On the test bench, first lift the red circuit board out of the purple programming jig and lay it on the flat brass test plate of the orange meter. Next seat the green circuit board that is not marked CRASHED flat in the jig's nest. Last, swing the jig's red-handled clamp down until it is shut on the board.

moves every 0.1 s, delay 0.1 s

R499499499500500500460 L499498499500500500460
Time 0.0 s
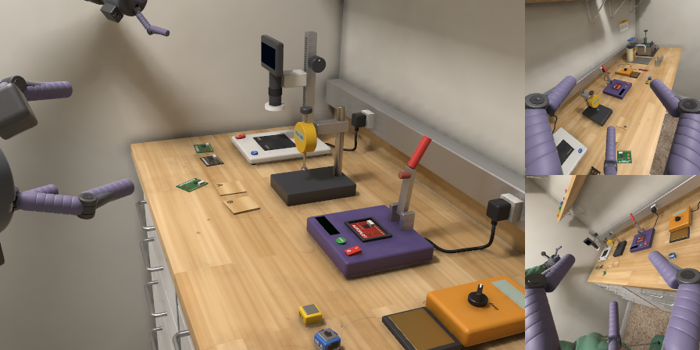C524 R461545361555514583579523444102e375473338 L451537541579513440446468422102e359494509

R503502504499501502460 L500505499502501500460
R509507512497503504460 L501515499506503500460
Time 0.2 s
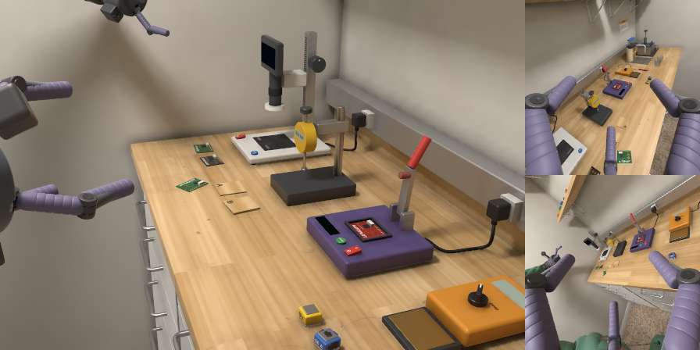C524 R461545361555514583579523444102e375473338 L451537541579513440446468422102e359494509

R518515525495505508500 L502530499511505501460
R526522536492507511461 L503544499516507501469
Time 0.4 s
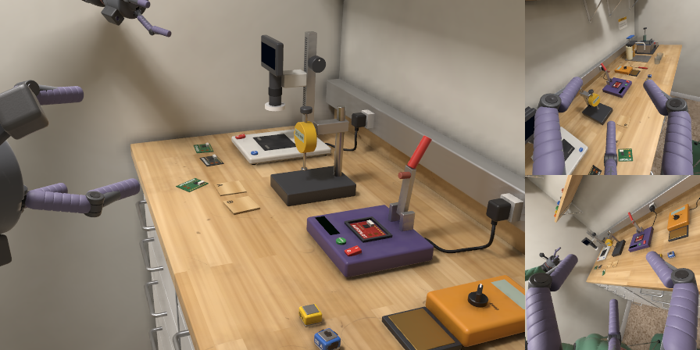C524 R463547364555516582578524442090e374473338 L451540541578515439445471422080e360495510

R532527545491509514500 L504555499520508501500
R535529549490511515500 L505561499522509501500
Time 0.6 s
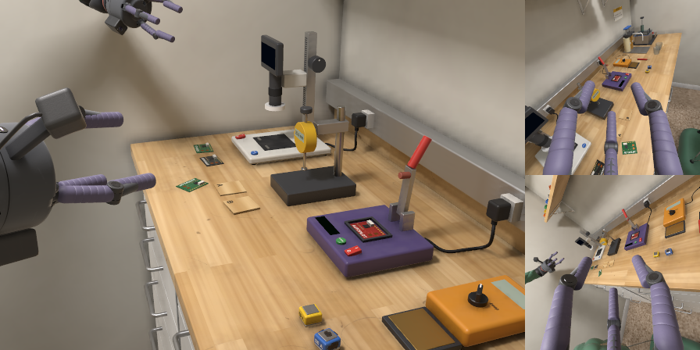C524 R467550370557523579574526439062e373474337 L451547541575521438442477422058e362497511

R536531551490512516500 L505563500523509501500
R536531551490512516500 L505564500524510502500
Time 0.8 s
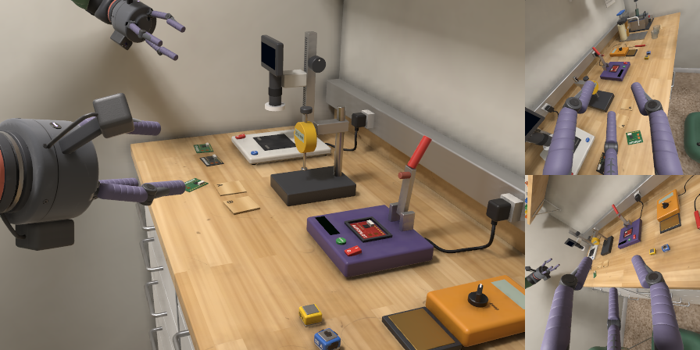C524 R473555378559532574569529433061e374475334 L452557541572529437438487423057e364500513

R536532552491512516500 L504564500524510502500
R537531552492512515500 L505564500524510502500
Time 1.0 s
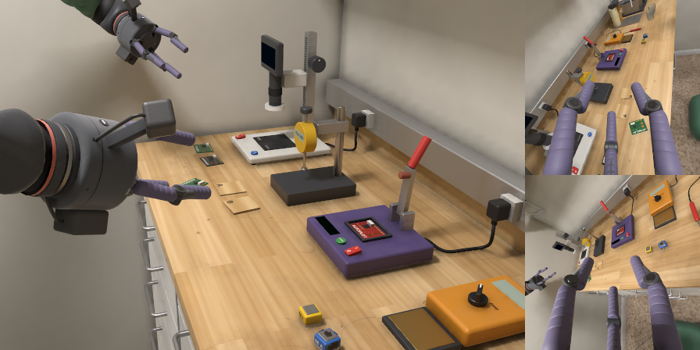C524 R480560386560541568561531427058e378476331 L453568541569538438434496425057e366503515

R536532553493512514500 L504565500524509501500
R536532553493512514500 L505564500524509501500
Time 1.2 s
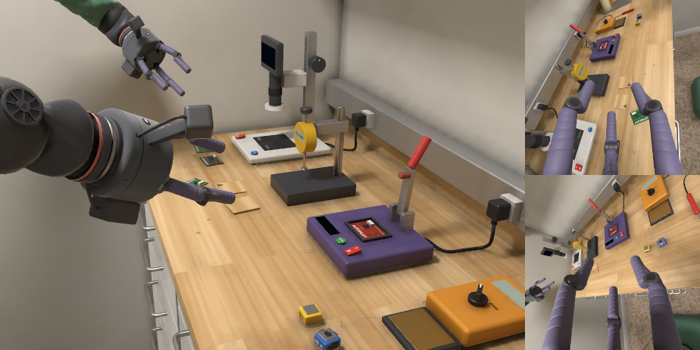C524 R488567397561550561552533421058e390479331 L455581541564548440429508430057e370507517

R535532554494512513500 L504565501524509502500
R535531554495512513500 L504563501524510502500
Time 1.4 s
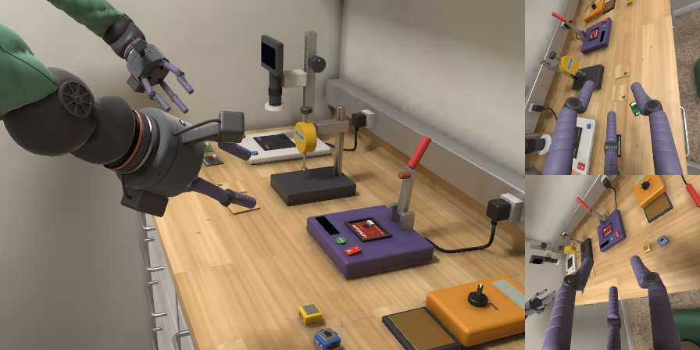C524 R494572405561557555544533417058e398483335 L455592542561556444426516435057e372510518

R535531554496511512500 L504563501524510502500
R535531554497511510500 L504559501523509502500
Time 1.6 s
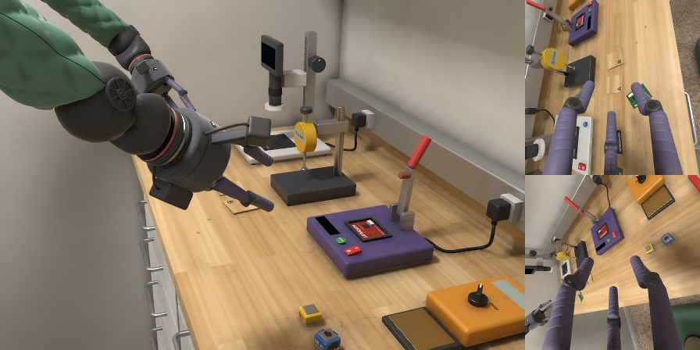C524 R498576412560562551538534414058e402486338 L456600542558562447423522440057e373511519

R535531554498511509500e536546548 L504551500520508501500
R536531553499512507500 L503541500516506501500
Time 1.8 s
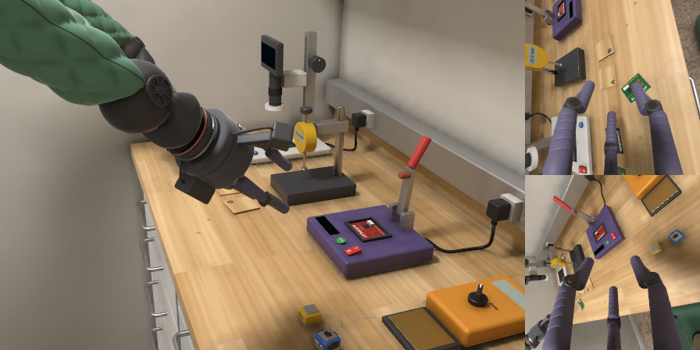C524 R504581421559566547531534411058e408492345 L457610542555569452420528448057e376514519

R537530553499512506500 L502527500511504501500
R537530553500512505500
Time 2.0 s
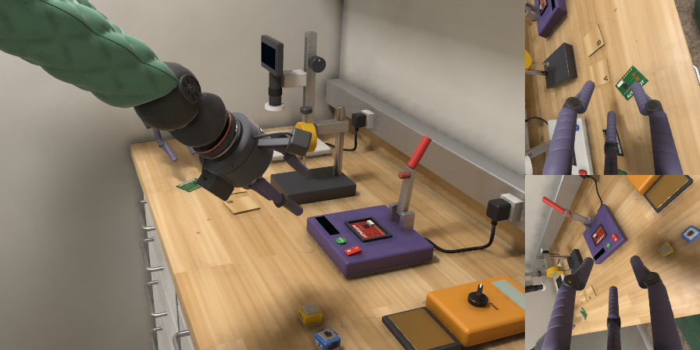C524 R512588432559570541522535409058e417503357 L457617543553573457417533454057e378517520

R537529553501511504500 L500505499
R538529553501511503500
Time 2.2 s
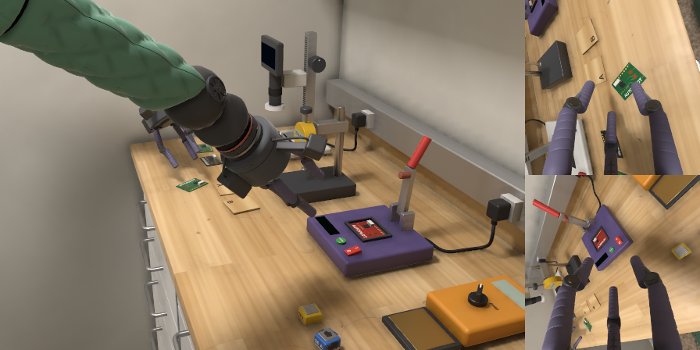C524 R516591438559571538517535408058e420506361 L458619543552574458417533455057e378517520

R538529553502511503500
R537529553502511502500
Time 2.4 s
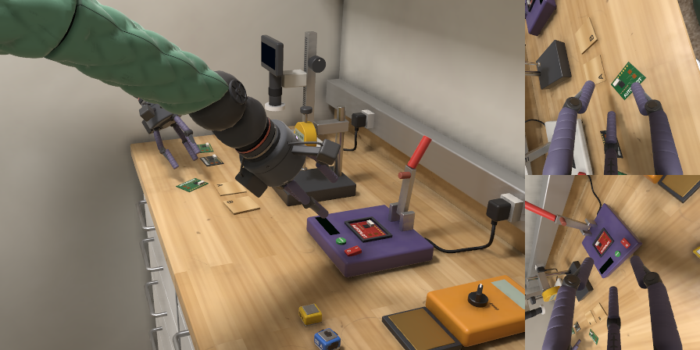C524 R523596447559572535511536407058e426513370 L458619543552575459417533455057e378517520

R536529551502511501500
R535527549502510500500
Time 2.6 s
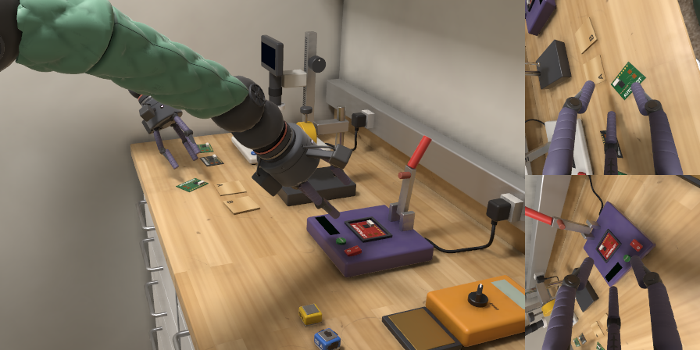C524 R530602457560573531503537407058e434523383 L458619543552575459417533455057e378517520

R531524543502509500500
R525519535502507500500
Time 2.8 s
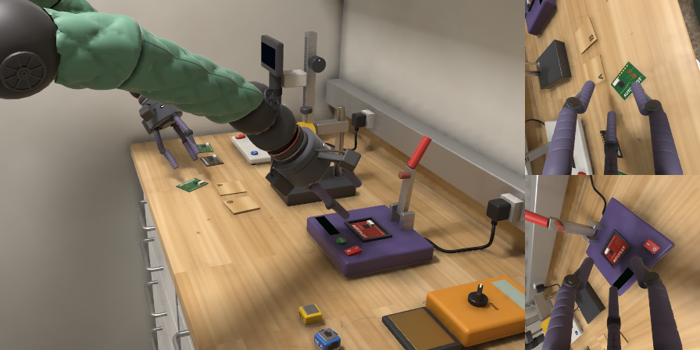C524 R536607465562573529498538407058e438530391 L458619543552575459417533455057e378517519

R517513525501505499500
R510507513501503499500
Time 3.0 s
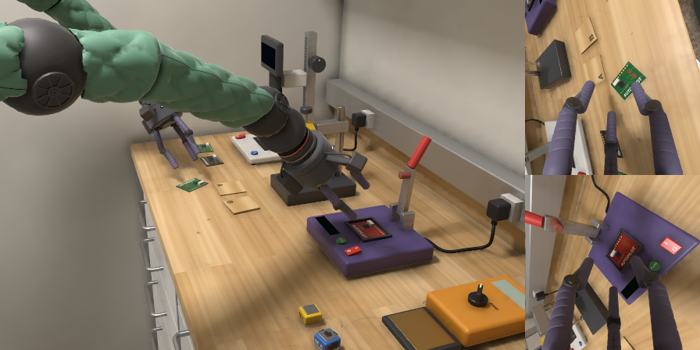C524 R538609469562573527496538408058e440533394 L458619543552575459417533455057e378517519

R504502505
hold
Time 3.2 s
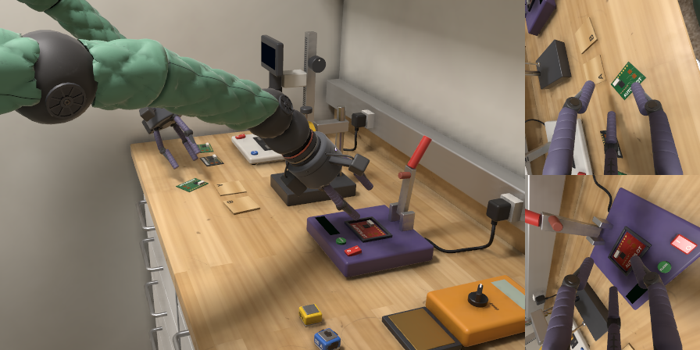C524 R540610471563573526494538408058e441537397 L458619543552575458417533455057e378517519

hold
hold
hold
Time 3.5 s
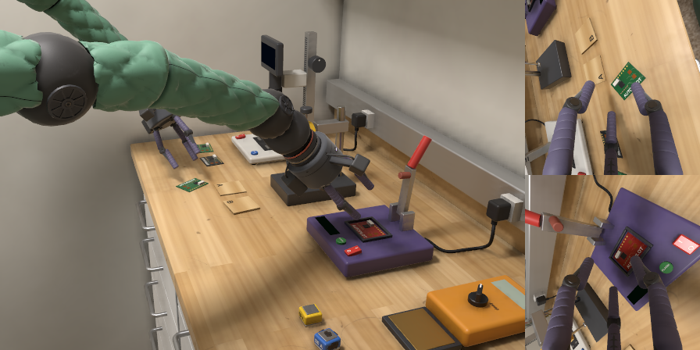C524 R540610472563573527494539408058e441538398 L458619543552575458417533455057e378517519

hold
R499497497 L499496498
R499496497
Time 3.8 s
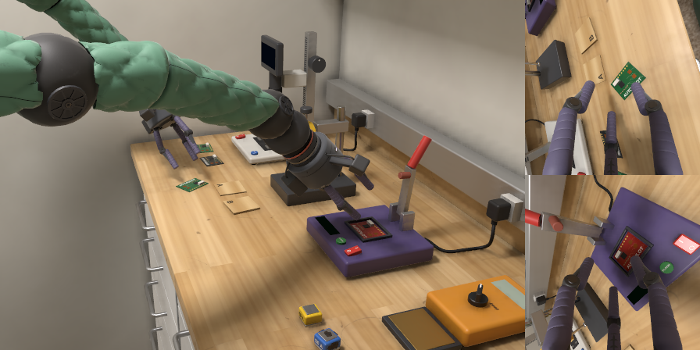C524 R540610472563573527494539408058e441538398 L458619543552575458417533455057e378517520

hold
hold
